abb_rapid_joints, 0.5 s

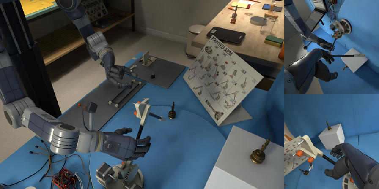R joints 24 41 -14 62 64 -66 9, 660 -169 238, 6 85 -52, 100 -8 -3, 55, tips 15 12 124, 21 82 125, 4 81 125, -13 82 121, -28 81 110. L joints 29 19 -64 115 0 -52 -77, 528 13 301, 97 14 -19, -10 97 24, 37, tips 15 -20 125, 24 -74 126, 6 -71 126, -10 -41 66, -22 -39 60. Torso joints 623. Base. Camera 902 -576 816, -37 67 -65, 88 48 -1
T_ROB_R: MoveAbsJ [23.6,41.5,-13.6,61.6,63.7,-66.0,8.9], vmax, fine, tool0;
T_ROB_R: g_MoveTo 54.8;
T_ROB_R: Set_thumb [14.9,11.6,123.8];
T_ROB_R: Set_index [21.4,81.7,125.3];
T_ROB_R: Set_middle [4.2,81.0,125.1];
T_ROB_R: Set_ring [-12.7,81.9,121.4];
T_ROB_R: Set_little [-27.9,80.7,109.7];
T_ROB_L: MoveAbsJ [28.5,19.2,-64.1,115.2,0.4,-51.6,-77.2], vmax, fine, tool0;
T_ROB_L: g_MoveTo 37.1;
T_ROB_L: Set_thumb [15.0,-20.4,125.0];
T_ROB_L: Set_index [23.5,-73.8,125.9];
T_ROB_L: Set_middle [5.8,-71.1,125.7];
T_ROB_L: Set_ring [-10.0,-40.8,65.7];
T_ROB_L: Set_little [-21.6,-39.3,59.8];
Set_torso [622.8];
Set_base [0.0,0.0,0.0];

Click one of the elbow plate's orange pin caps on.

T_ROB_R: MoveAbsJ [23.6,41.5,-13.6,61.5,63.6,-65.9,8.9], vmax, fine, tool0;
T_ROB_R: g_MoveTo 58.4;
T_ROB_R: Set_thumb [14.7,9.9,123.5];
T_ROB_R: Set_index [21.3,83.6,125.0];
T_ROB_R: Set_middle [4.1,83.1,124.8];
T_ROB_R: Set_ring [-12.7,84.2,121.3];
T_ROB_R: Set_little [-27.9,86.7,108.7];
T_ROB_L: MoveAbsJ [44.7,-2.8,-58.5,126.7,6.7,-55.9,-87.1], vmax, fine, tool0;
T_ROB_L: g_MoveTo 19.1;
T_ROB_L: Set_thumb [15.0,-27.4,124.3];
T_ROB_L: Set_index [23.5,-64.9,125.1];
T_ROB_L: Set_middle [5.8,-64.7,125.0];
T_ROB_L: Set_ring [-10.0,-40.9,64.9];
T_ROB_L: Set_little [-20.6,-39.3,59.7];
